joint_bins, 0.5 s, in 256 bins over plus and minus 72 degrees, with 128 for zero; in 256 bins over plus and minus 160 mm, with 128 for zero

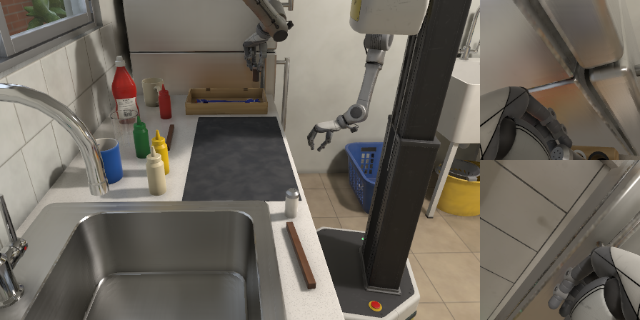R joints -19 41 -64 69 -95 -46 150, 179 -301 662, 26 0 -97, 97 0 26, 15, tips 16 35 135, 25 66 135, 7 66 135, -11 66 131. L joints 93 11 -114 110 27 -55 109, 449 -204 1037, 0 0 -100, -73 68 1, 20, tips 15 -30 134, 25 -66 135, 7 -67 136, -11 -46 60. Torso joints 924. Base. Camera 252 1232 1400, 16 -87 -47, -98 -18 0

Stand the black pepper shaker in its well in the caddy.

128 128 128 128 128 128 128 37 128 128 128 128 128 128 128 128 128 128 128 128 126 124 128 123 128 128 127 12 127 128 128 128 128 128 128 128 128 128 128 128 128 128 128 128
